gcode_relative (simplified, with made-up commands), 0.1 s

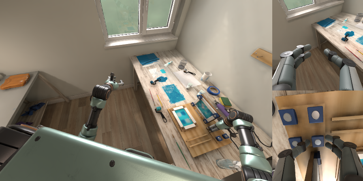R 461 -512 46, 0 0 -100, -47 88 0, 40, tips 0 -29 145, 12 28 146, -12 28 146. L 559 271 295, 87 6 -49, -3 -98 -17, 34, tips 0 26 145, 12 -25 146, -12 -25 146. Base. Head 14 52. Camera 126 17 786, 60 15 -79, 24 -97 0

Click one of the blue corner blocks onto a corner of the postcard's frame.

T1 G91 G1 X0.0 Y0.0 Z0.0 A0.0 B0.0 C0.0 S35.6
T1 M100 (thumb) 0.0 4.1 0.0
T1 M100 (index) 0.0 -4.1 0.1
T1 M100 (middle) 0.0 -4.1 0.1
T2 G91 G1 X0.0 Y0.0 Z0.0 A0.0 B0.0 C0.0 S34.2
